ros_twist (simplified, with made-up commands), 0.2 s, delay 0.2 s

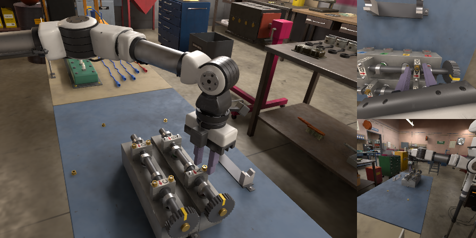R 714 -445 126, 0 0 -100, 6 -100 0, 31. Base. Camera 357 -745 530, 56 64 -52, 77 -63 6

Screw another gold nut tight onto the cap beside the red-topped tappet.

twist: {linear: {x: 0.044, y: 0.098, z: 0.064}, angular: {x: 0.00, y: 0.00, z: 0.67}}
gripper: {position: 0.031}
cmd_vel: {linear: {x: 0.000, y: 0.000}, angular: {z: 0.00}}
